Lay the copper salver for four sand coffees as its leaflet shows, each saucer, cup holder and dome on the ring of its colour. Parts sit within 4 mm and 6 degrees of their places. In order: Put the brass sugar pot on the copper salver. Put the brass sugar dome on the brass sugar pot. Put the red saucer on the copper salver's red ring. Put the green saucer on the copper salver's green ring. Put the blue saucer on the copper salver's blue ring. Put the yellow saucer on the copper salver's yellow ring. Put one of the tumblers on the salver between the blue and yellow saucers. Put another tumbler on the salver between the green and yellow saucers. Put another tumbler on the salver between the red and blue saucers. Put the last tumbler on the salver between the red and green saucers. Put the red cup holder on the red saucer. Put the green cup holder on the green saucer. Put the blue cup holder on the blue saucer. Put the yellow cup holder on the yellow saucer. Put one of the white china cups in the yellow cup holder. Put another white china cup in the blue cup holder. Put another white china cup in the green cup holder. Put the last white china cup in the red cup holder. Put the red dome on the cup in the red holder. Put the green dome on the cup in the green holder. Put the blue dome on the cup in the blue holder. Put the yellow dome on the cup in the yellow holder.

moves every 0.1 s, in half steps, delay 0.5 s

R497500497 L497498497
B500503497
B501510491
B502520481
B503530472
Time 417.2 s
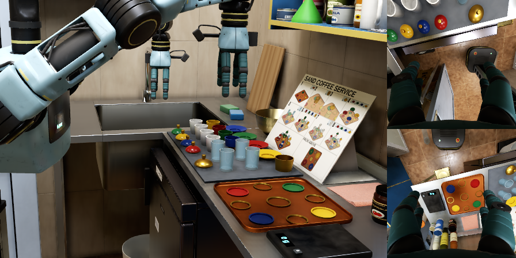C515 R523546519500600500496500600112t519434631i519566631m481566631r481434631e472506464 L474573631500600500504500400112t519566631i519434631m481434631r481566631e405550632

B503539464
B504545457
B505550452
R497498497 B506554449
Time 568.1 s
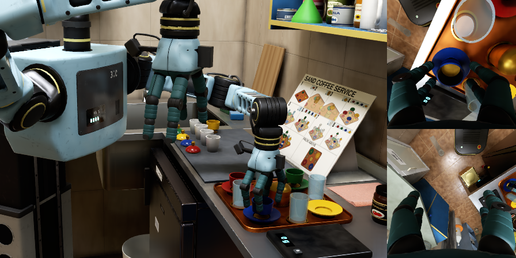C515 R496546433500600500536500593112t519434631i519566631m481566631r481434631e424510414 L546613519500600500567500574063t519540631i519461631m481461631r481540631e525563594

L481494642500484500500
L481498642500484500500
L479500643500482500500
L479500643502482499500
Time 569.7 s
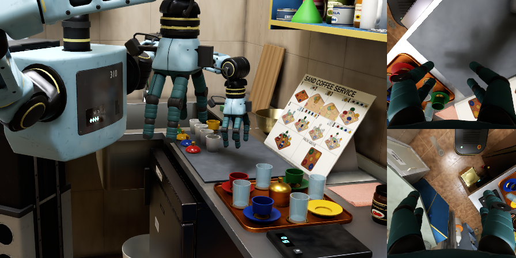C515 R496546433500600500536500593112t519434631i519566631m481566631r481434631e424510415 L535603608507600497536501593063t519540631i519461631m481460631r481540631e464537649

L480500640500482497500
L481500639502484499500
L481500639503484497500
L481498639503484497500
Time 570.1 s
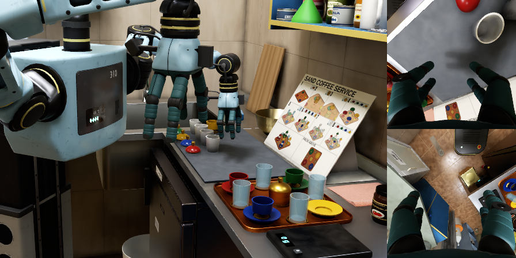C515 R496546433500600500536500593112t519434631i519566631m481566631r481434631e425510415 L532603632508600497527501596063t519540631i519461631m481460631r481540631e452534649

L481500639502482496500e508514504
L481498639502482496500e522522508
L481500639502482496500
L483502638503484497500
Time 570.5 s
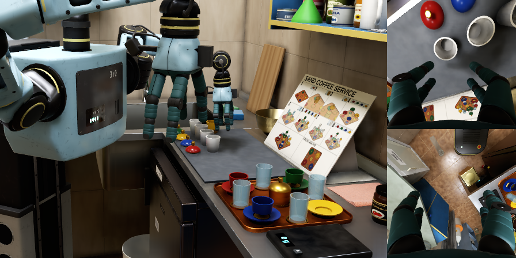C515 R496546433500600500536500593112t519434631i519566631m481566631r481434631e425510415 L528603656510599497517501598063t519540631i519461631m481460631r481540631e448534648

L483508632503484497500
L484514621503486497500
L488524591503488497500
L493530560504492499500
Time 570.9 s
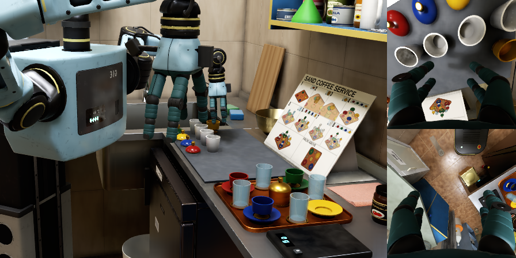C515 R496546433500600500536500593112t519434631i519566631m481566631r481434631e425510415 L525603680512599498507501600063t519540631i519461631m481460631r481540631e451537649

L497522531
hold
L500502500
hold
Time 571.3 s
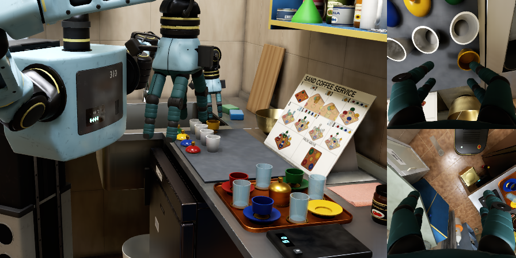C515 R496546433500600500536500593112t519434631i519566631m481566631r481434631e425510415 L522605703513599498498502600063t519540631i519461631m481460631r481540631e462542650

hold
hold
hold
hold
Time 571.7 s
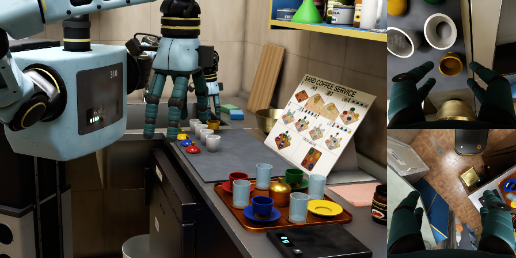C515 R496546433500600500536500593112t519434631i519566631m481566631r481434631e424510415 L521609709514599500496501600063t519540631i519461631m481460631r481540631e466544650

L498498494
hold
hold
hold
L497518500t500495500i500505500m500505500r500495500
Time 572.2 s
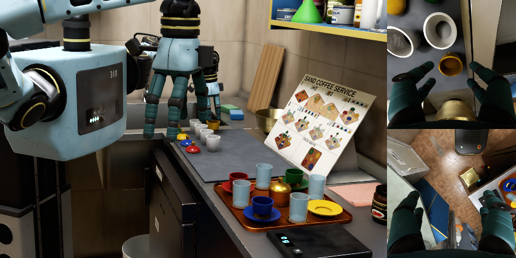C515 R496546433500600500536500593112t519434631i519566631m481566631r481434631e425510415 L522609709514599501496500600063t519540631i519461631m481460631r481540631e466544650

L497534500
L497542500t500495500i500505500m500505500r500495500
L499534498t500495500i500505500m500505500r500495500
L497522497t500495500i500505500m500505500r500495500
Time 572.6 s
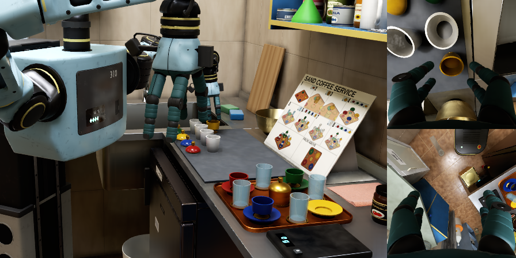C515 R496546433500600500536500593112t519434631i519566631m481566631r481434631e425510415 L522609708514599501496500600063t519540631i519461631m481460631r481540631e465543650

L496512498t500495500i500505500m500505500r500495500
Lt500495500i500505500m500505500r500495500
Lt500495500i500505500m500505500r500495500
Lt500495500i500505500m500505500r500494500
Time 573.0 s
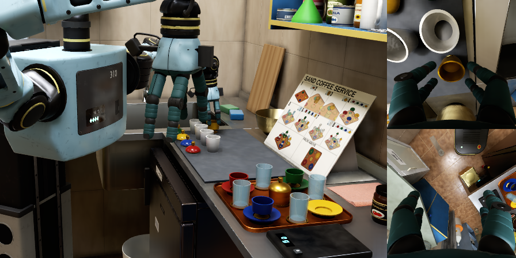C515 R496546433500600500536500593112t519434631i519566631m481566631r481434631e425510415 L522616708514599500496500600052t519534631i519466631m481465631r481534631e467545650

Lt500495500i500505500m500505500r500494500
L499498498t500499500i500501500m500501500r500499500
Lt500497499i500506498m500506498r500494498
Lt500494498i500511497m500512497r500489497
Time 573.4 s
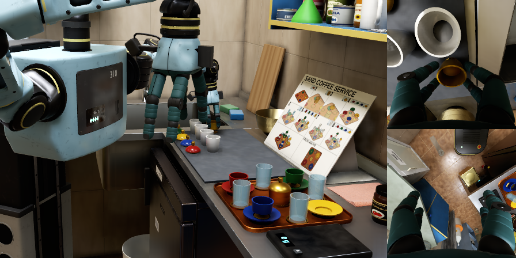C515 R496546433500600500536500593112t519434631i519566631m481566631r481434631e425510415 L522617708514599500496500600040t519528631i519471631m481471631r481529631e467546650

L499496498t500491497i500514496m500515496r500486496
L497482497
L499464490
L505438472e467478501
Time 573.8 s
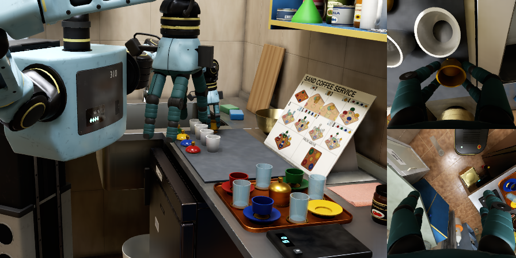C515 R496546433500600500536500593112t519434631i519566631m481566631r481434631e425510415 L522617708514599501496500600037t519526631i519473631m481473631r481527632e467546650

L514422449500502500500e456472500
L525422421500504500500
L533434396499506498500
L540450380499508498500
